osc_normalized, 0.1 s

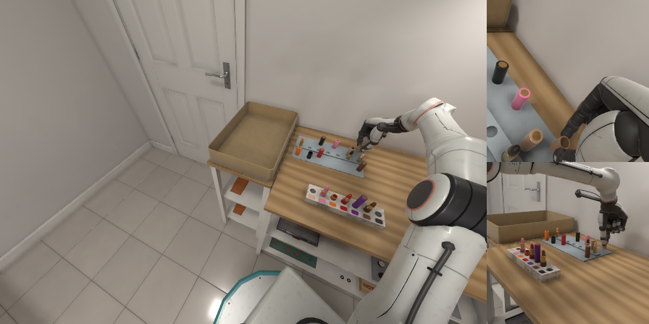R 824 237 57, 0 0 -100, 72 69 -1, 5, tips 21 47 176, 22 85 178, 10 64 89, -14 60 80, -31 60 72. Base. Camera -3 213 611, 46 47 -75, 72 -70 0

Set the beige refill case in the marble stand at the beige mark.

[-0.051, 0.004, 0.104, -0.001, 0.001, 0.014, 1.00, 0.000, 0.000, 0.000, 0.000, 0.000, 0.000, 0.000, 0.000, 0.000, 0.000, 0.000, 0.000, 0.000, 0.000, 0.000, 0.000, 0.000, 0.000]
